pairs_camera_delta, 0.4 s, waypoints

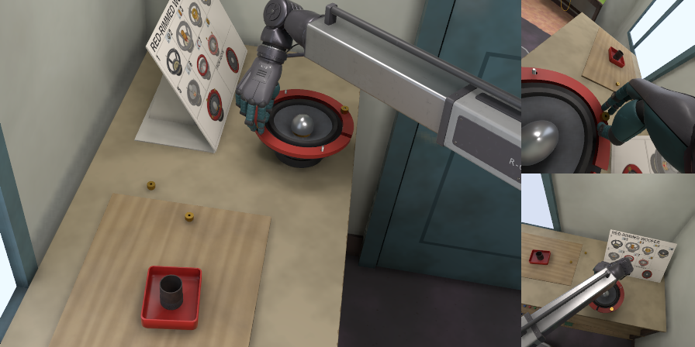R 1 -111 1471, -6 72 69, -44 61 -66, 23, tips 15 28 122, 24 66 123, 6 67 122, -9 31 78, -18 32 70. Base. Camera 1059, 7 -72 -70

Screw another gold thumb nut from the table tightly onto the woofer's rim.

position x=+0 y=+0 z=+0 rotation rx=-0.1 ry=+0.1 rz=+0.0 grip=-10 thumb thumb_x=+0 thumb_y=+6 thumb_z=+0 index index_x=+0 index_y=-4 index_z=-1 middle middle_x=+0 middle_y=-5 middle_z=+0 ring ring_x=-1 ring_y=+0 ring_z=+0 little little_x=+0 little_y=+0 little_z=+0 | base forward=+0 left=+0 turn_left=+0.0
